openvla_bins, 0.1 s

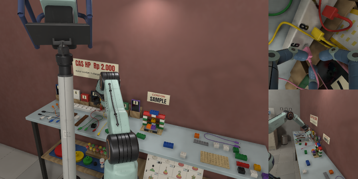R -193 149 1565, 17 55 82, 31 -82 49, 26, tips 0 -20 132, 18 11 133, -19 11 133. Base. Camera 829, 4 -92 -39

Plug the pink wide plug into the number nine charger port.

128 128 128 128 128 128 46 128 128 128 128 128 128 128 128 128 128 128 128
